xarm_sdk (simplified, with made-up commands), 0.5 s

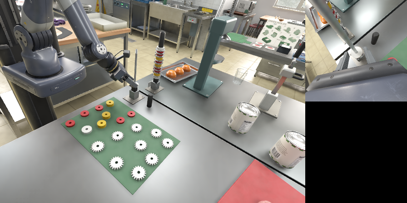R 488 154 96, 44 56 -71, 79 -61 1, 46. Base. Camera 859 -420 512, -32 73 -61, 87 48 11
arm.set_servo_cartesian([488.1, 154.1, 95.9, 179.5, -45.1, 52.7])
arm.set_gripper_position(359)
base.move(0.0, 0.0, 0.0)

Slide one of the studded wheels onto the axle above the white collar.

arm.set_servo_cartesian([501.2, 98.5, 98.9, 179.5, -45.1, 52.7])
arm.set_gripper_position(421)
base.move(-0.1, 0.0, 0.0)
